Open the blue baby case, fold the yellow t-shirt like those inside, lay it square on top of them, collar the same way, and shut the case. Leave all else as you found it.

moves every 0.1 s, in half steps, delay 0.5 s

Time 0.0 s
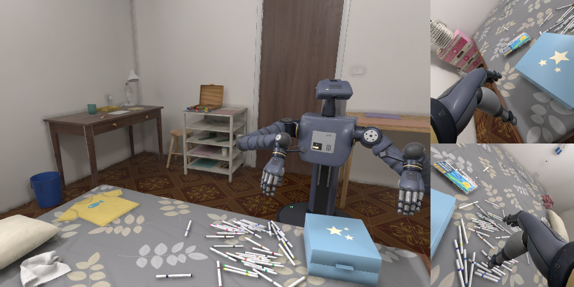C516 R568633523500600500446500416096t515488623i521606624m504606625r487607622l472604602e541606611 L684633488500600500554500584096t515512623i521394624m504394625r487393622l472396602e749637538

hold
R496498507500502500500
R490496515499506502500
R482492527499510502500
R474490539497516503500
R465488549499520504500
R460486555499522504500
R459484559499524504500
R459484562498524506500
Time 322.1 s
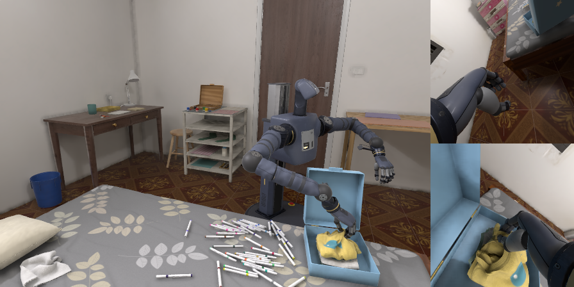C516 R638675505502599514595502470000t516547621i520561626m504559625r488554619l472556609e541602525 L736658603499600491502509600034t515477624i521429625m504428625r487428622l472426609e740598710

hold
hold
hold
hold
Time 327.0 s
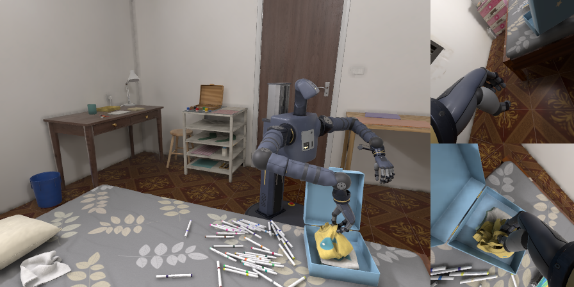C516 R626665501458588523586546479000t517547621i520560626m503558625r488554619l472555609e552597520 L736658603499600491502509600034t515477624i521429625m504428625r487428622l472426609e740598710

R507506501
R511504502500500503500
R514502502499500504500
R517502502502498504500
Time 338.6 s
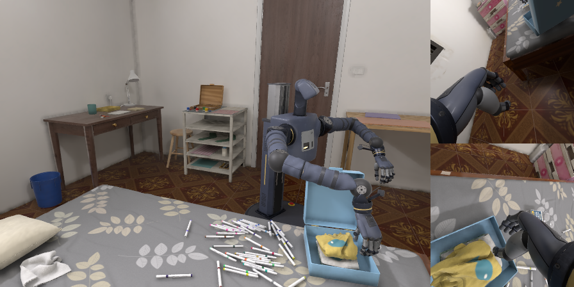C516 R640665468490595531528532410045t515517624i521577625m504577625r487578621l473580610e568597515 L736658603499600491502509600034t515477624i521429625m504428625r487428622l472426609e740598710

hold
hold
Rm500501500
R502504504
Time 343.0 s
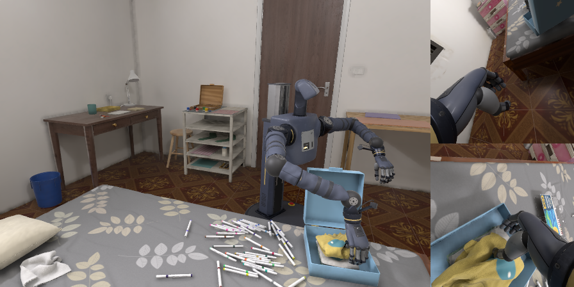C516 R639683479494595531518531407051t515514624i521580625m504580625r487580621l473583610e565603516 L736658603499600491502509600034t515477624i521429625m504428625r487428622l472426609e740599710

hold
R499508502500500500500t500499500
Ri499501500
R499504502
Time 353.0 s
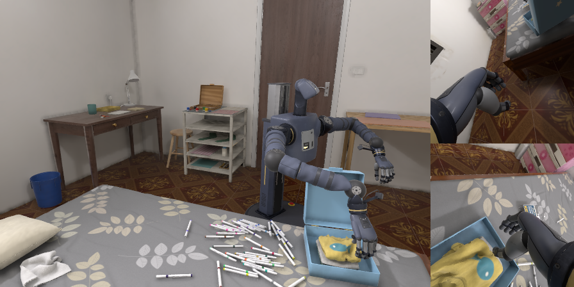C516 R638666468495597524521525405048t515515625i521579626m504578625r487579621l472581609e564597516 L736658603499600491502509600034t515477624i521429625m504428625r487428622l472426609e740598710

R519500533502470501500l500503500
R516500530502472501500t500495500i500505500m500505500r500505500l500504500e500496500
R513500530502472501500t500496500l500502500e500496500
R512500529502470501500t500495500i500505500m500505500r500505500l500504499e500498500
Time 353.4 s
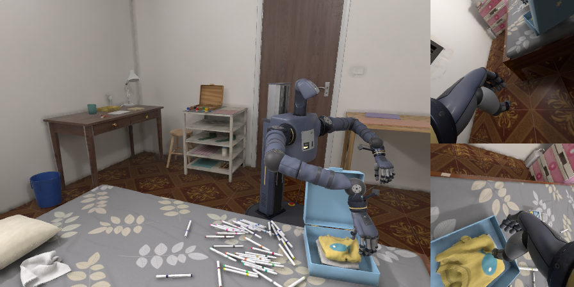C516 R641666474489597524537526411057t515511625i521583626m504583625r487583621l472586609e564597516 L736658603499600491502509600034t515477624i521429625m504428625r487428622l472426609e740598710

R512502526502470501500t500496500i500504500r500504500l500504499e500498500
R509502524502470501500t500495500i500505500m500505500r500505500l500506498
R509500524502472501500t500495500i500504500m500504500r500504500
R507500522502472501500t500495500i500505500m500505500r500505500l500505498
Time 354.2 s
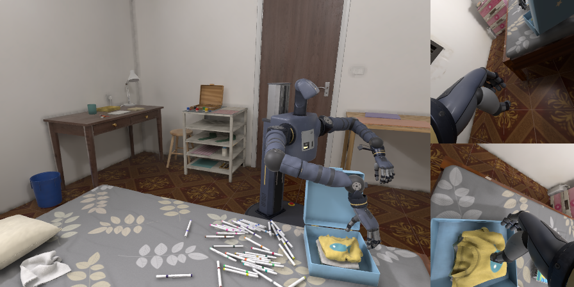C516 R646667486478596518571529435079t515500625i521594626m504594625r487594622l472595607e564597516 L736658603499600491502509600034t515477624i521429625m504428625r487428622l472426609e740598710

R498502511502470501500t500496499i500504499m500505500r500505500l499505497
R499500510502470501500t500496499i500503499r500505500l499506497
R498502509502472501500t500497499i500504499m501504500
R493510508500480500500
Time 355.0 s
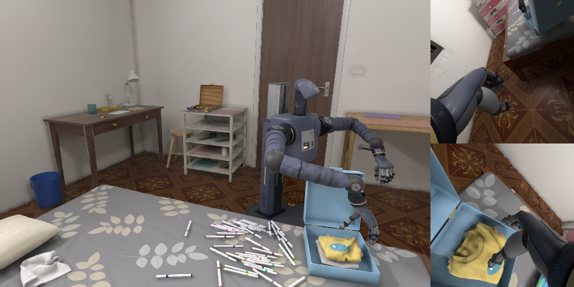C516 R646667492470595509591531473096t515489623i522604625m504605625r487606622l472603603e564598516 L736658603499600491502509600034t515477624i521429625m504428625r487428622l472426609e740598710

R496526502
R497514500
hold
hold
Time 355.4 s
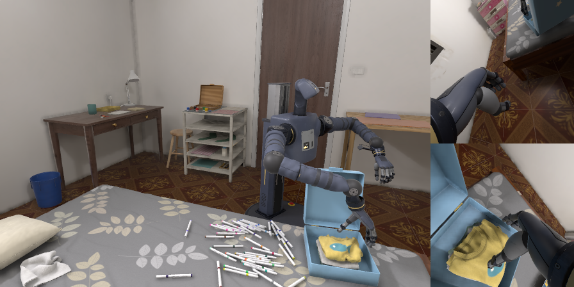C516 R645674493471595507593530478096t515488623i522606624m504606625r487606622l472604602e563600516 L736658603499600491502509600034t515477624i521429625m504428625r487428622l472426609e740598710

hold
hold
hold
hold
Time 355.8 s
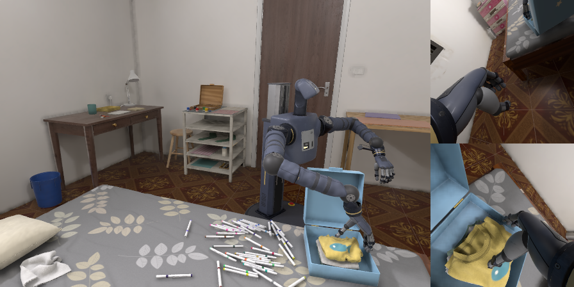C516 R644678493471595507593530478096t515488623i522606624m504606625r487606622l472604602e563601516 L736658603499600491502509600034t515477624i521429625m504428625r487428622l472426609e740598710

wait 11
R500502500500500497500
R500506500
R497508500498500496500
R497508500498500496500
R496510502500500494500
R496512502500500494500
R497512500498502493500
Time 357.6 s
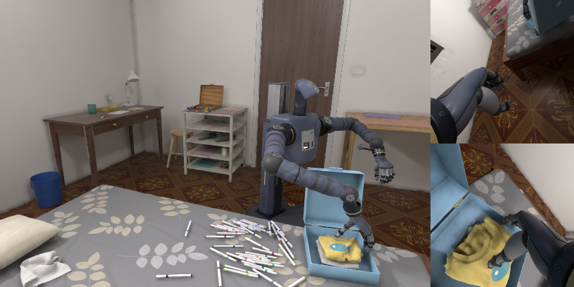C516 R644678493472596507593529478096t515488623i522606624m504606625r487606622l472604602e562602517 L736658603499600491502509600034t515477624i521429625m504428625r487428622l472426609e740598710

R497510500498502493500
R496510502500500494500
R496512502498500496500
R497512500498500496500
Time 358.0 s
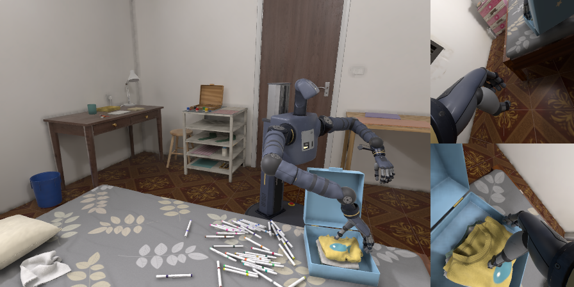C516 R643680493475597506594525478096t515488623i522606624m504606625r487606622l472604602e561603517 L736658603499600491502509600034t515477624i521429625m504428625r487428622l472426609e740598710

R497510500498500496500
R497510500
R497512503500500497500
R496512502
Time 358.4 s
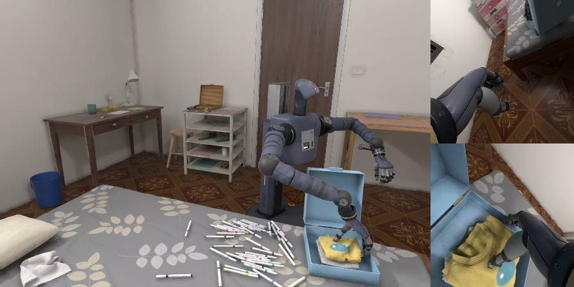C516 R643683493480598505595521477096t515488623i522606624m504606625r487606622l472604602e558604518 L736658603499600491502509600034t515477624i521429625m504428625r487428622l472426609e740598710

R496510502
R496510502
R494506500502500504500
R492502501502500510500
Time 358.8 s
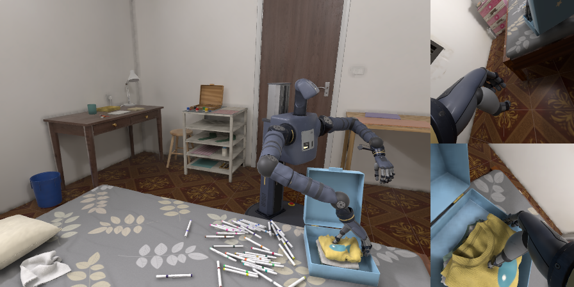C516 R642685493482598504596518477096t515488623i522606624m504606626r487606622l472604602e557605519 L736658603499600491502509600034t515477624i521429625m504428625r487428622l472426609e740598710

R493496502502500513500
R493492502502500513500
R494490500502500513500
R497490500505500512500
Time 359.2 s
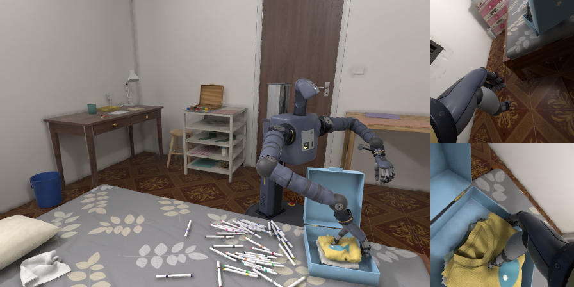C516 R641687494482598505595519477096t515488623i522606624m504606625r487606622l472604602e557606519 L736658603499600491502509600034t515477624i521429625m504428625r487428622l472426609e740598710

R499490502504500511500
R499490502502500510500
R497490500502500510500
R497490500504500511500
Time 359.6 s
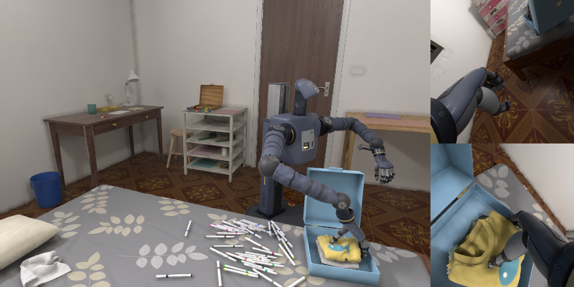C516 R639686494473596506593528477096t515488623i522606624m504606625r487606622l472604602e559605518 L736658603499600491502509600034t515477624i521429625m504428625r487428622l472426609e740598710

R497490500502500513500
R497490500501500511500
R496490502502500510500
R495492503503500508500
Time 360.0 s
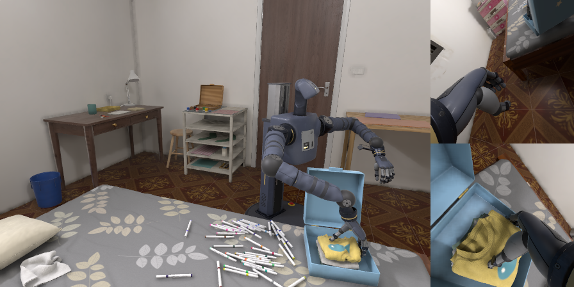C516 R639684494465593509591536478096t515488623i522606624m504606625r487606622l472604602e562603517 L736658603499600491502509600034t515477624i521429625m504428625r487428622l472426609e740598710

R493494502503500508500
R493494502502500510500
R494496500
R494498500502500504500
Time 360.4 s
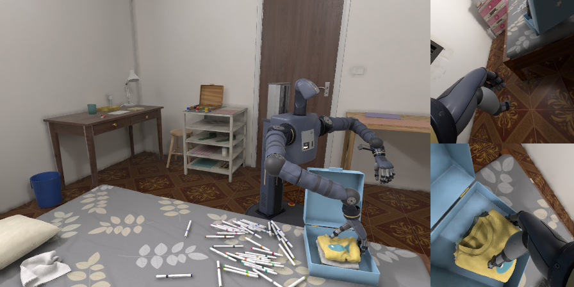C516 R638682494458590510587544479096t515488623i522606624m504606625r487606622l472604602e565602516 L736658603499600491502509600034t515477624i521429625m504428625r487428622l472426609e740598710

hold
hold
hold
hold
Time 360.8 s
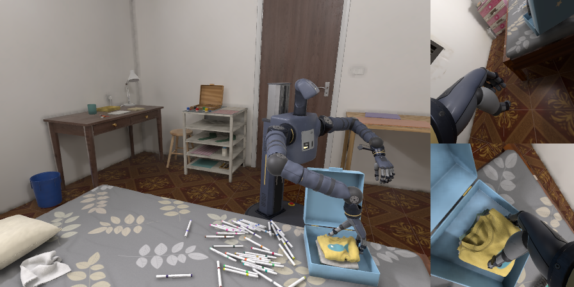C516 R636680495452587511585549479096t515488623i522606624m504607625r487606622l472604602e567602516 L736658603499600491502509600034t515477624i521429625m504428625r487428622l472426609e740598710

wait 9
Rm501500500
hold
Rm501499500
hold
R503498500498500499500m499500500
R510496498498500496500m499500500
R514492496497500495500
R515492498498500493500
R514492499498500490500
R510492498498500487500
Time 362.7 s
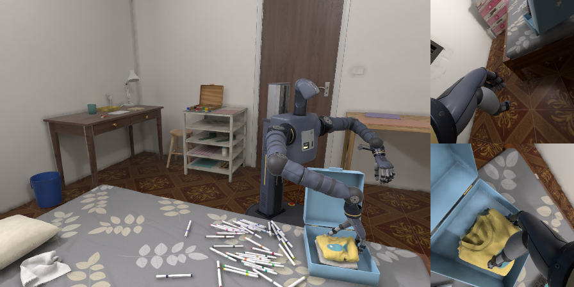C516 R636680495452587512584549480096t515488623i522606624m504606625r487606622l472604602e567602516 L736658603499600491502509600034t515477624i521429625m504428625r487428622l472426609e740598710

R508488497496500486500e485492502
R507484498496500486500
R506482500496500486500
R503480500498500487500
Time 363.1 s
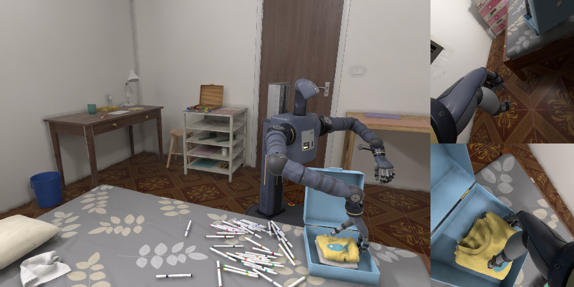C516 R639679494457590510587544479096t515488623i522606624m504606625r487606622l472604602e566602516 L736658603499600491502509600034t515477624i521429625m504428625r487428622l472426609e740598710

R500474500496500486500
R497466500496500483500
R492460501496504483500
R487454497495510485500
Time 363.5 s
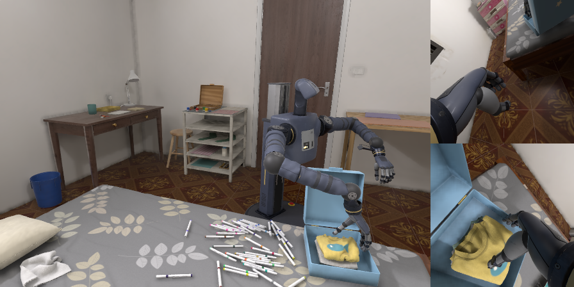C516 R641676494465593508591536478096t515488623i522606624m504606625r487606622l472604602e564600516 L736658603499600491502509600034t515477624i521429625m504428625r487428622l472426609e740598710

R478452491496514486500
R468454488496514486500
R462460485496514486500
R461466487496512489500
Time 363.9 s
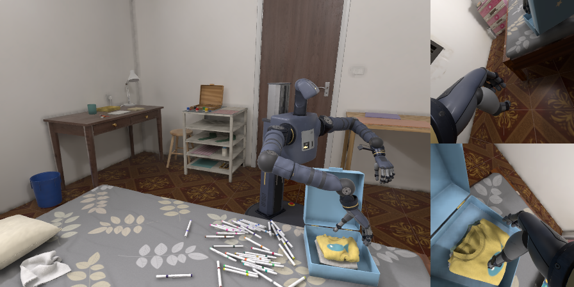C516 R641670494476597505594525477096t515488623i522606624m504606625r487606622l472604602e557599518 L736658603499600491502509600034t515477624i521429625m504428625r487428622l472426609e740598710

R465472488497510492500
R472482489498506493500
R483490493500504497500
hold
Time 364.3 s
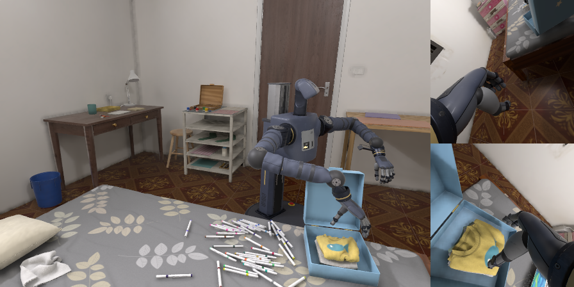C516 R635659491488599504593512465096t515488623i522606624m504606625r487606622l472604602e544596523 L736658603499600491502509600034t515477624i521429625m504428625r487428622l472426609e740598710

R498498499500500500500
hold
R500500500
hold
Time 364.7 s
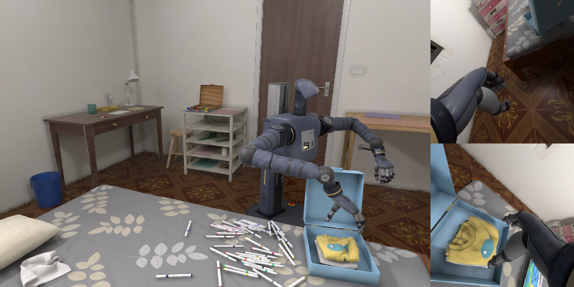C516 R630655489493600502592507461096t515488623i522606624m504606625r487606622l472604602e538595527 L736658603499600491502509600034t515477624i521429625m504428625r487428622l472426609e740598710

hold
hold
hold
hold
hold
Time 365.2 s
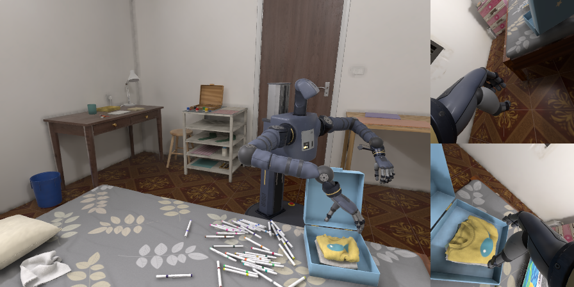C516 R629655489493600502592507460096t515488623i522606624m504606625r487606622l472604602e537595527 L736658603499600491502509600034t515477624i521429625m504428625r487428622l472426609e740598710

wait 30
Rt503502501i500501499
Rt528518502i501511495m500507499r500503499
Rt554549492i502521489m500518496r499512496l498504498
Rt555576472i504532478m501534487r498520491l494510493
Rt522588455i504522482m501532484r496532480l490515487
Rt490569460m501525483l491515485
Rt480539476i501505495m500513489l494511488
Rt484517490i501506492m500507493r499504496l497505493
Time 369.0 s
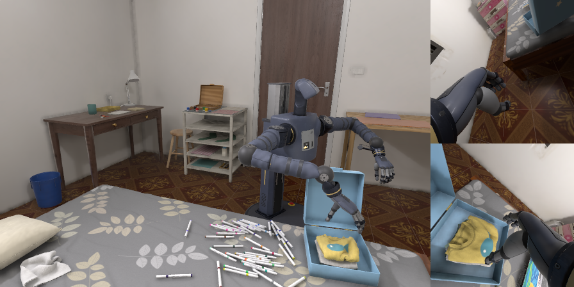C516 R629655489493600502592507460095t545506625i523617619m504615624r487611620l471605602e537595527 L736658603499600491502509600034t515477624i521429625m504428625r487428622l472426609e740598710

Rt491506498r499503496
R499504502r499503496l499500499
R497510503498498496500t497501500
R495520506497496492500
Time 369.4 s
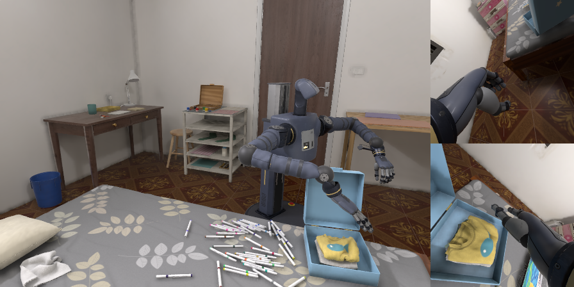C516 R629655489493600502591507460034t569594579i526637604m505649606r483642602l462619590e537595527 L736658603499600491502509600034t515477624i521429625m504428625r487428622l472426609e740598710

R492530509496494486500
R491540511495494482500
R491548513493492481500
R491554513492490479500
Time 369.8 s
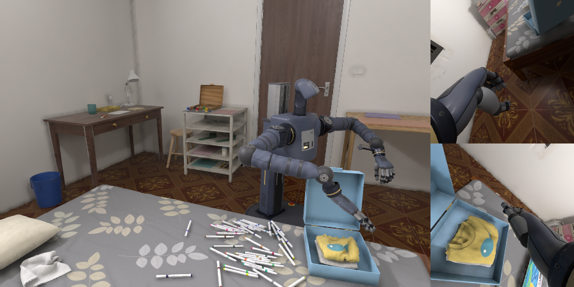C516 R629655489494600502592507460028t556604575i526641600m505653602r482643600l460622585e537595527 L736658603499600491502509600034t515477624i521429625m504428625r487428622l472426609e740598710

R492554512493490478500
R492552509494492479500
R493548508494492479500
R493546508493494481500
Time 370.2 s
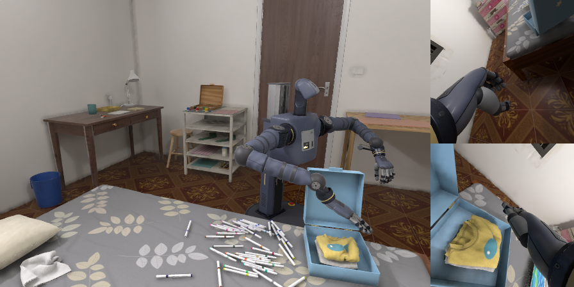C516 R628664491506600498594493465028t555604574i527641600m505653602r482643600l460622585e532597531 L736658603499600491502509600034t515477624i521429625m504428625r487428622l472426609e740598710

R495546506495496485500
R498548506495496488500
R499548504495496488500
R496544505496496489500
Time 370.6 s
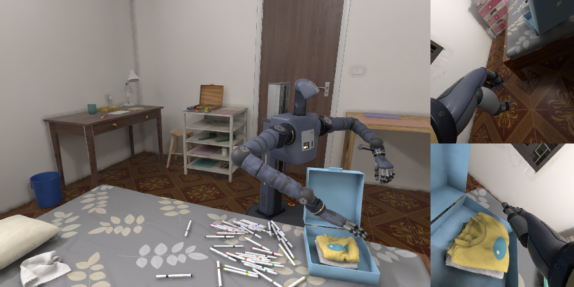C516 R627675494522597494593477473028t555604574i527641600m505653602r482643600l460622585e530600533 L736658603499600491502509600034t515477624i521429625m504428625r487428622l472426609e740598710

R498536506498496490500
R499526502498498493500
R499516502
hold
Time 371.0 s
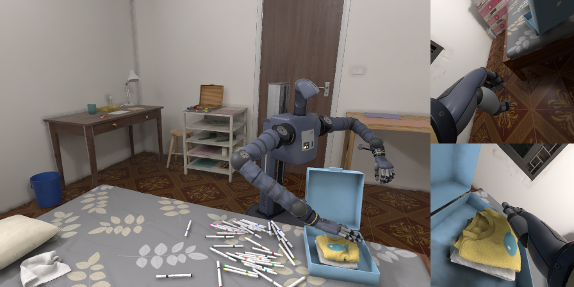C516 R627684494532594492591467476028t555604574i527641600m505653602r482643600l460622585e529605534 L736658603499600491502509600034t515477624i521429625m504428625r487428622l472426609e740598710

hold
hold
R500500500498500499500
R500502500500500497500
